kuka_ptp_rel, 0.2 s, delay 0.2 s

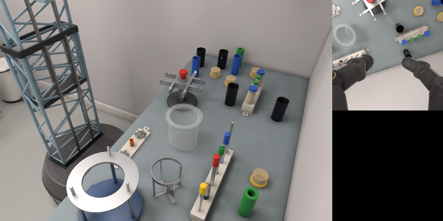R joints -17 30 1 97 0 54 -51, 709 203 538, -1 0 -100, 37 93 -1, 48, tips 0 -36 176, 30 124 157, 0 35 178, -30 124 157. Torso joints 822. Base. Camera 977 -676 746, -39 65 -65, 86 51 0

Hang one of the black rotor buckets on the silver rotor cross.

PTP_REL {A1 -0.01, A2 0.05, A3 -0.02, A4 -0.14, A5 0.01, A6 0.10, A7 -0.01}
GRIP(48.2)
SET_torso({t1 -17.9})
